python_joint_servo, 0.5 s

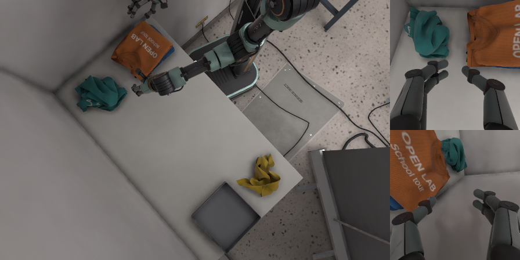R joints -35 -5 111 36 -20 -39, 399 -173 193, 85 20 -48, 49 0 87, 70, tips 0 -45 145, 12 43 146, -12 43 146. L joints 5 -7 81 22 -64 17, 521 87 138, 39 -43 -81, -88 -44 -19, 25, tips 0 22 146, 12 -21 147, -12 -20 147. Torso joints 941. Base. Camera 451 485 1322, -5 -9 -99, -90 44 0
right.servo_j([-0.619, -0.089, 1.938, 0.629, -0.353, -0.689])
right.gripper.move(0.070)
right.move_thumb(0.000, -0.045, 0.145)
right.move_index(0.012, 0.043, 0.146)
right.move_middle(-0.012, 0.043, 0.146)
left.servo_j([0.081, -0.118, 1.422, 0.378, -1.111, 0.290])
left.gripper.move(0.025)
left.move_thumb(0.000, 0.022, 0.146)
left.move_index(0.012, -0.021, 0.147)
left.move_middle(-0.012, -0.020, 0.147)
torso.move(0.941)
base.move(0.000, 0.000, 0.000)

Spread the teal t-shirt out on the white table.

right.servo_j([-0.684, -0.032, 1.977, 0.744, -0.306, -0.744])
right.gripper.move(0.071)
left.servo_j([0.006, -0.171, 1.537, 0.311, -1.132, 0.291])
left.move_middle(-0.012, -0.021, 0.147)
base.move(0.068, 0.022, -0.038)
